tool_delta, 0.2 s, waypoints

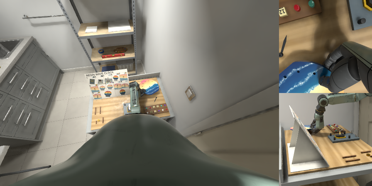R 53 901 588, 58 50 64, -34 86 -37, 4, tips 20 45 148, 30 68 149, 8 67 149, -13 50 68. Base. Camera 968, 0 85 53, 100 0 0

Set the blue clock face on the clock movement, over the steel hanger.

R500471482546499500496t503528488i498487494m499488494r500502499 B500500500
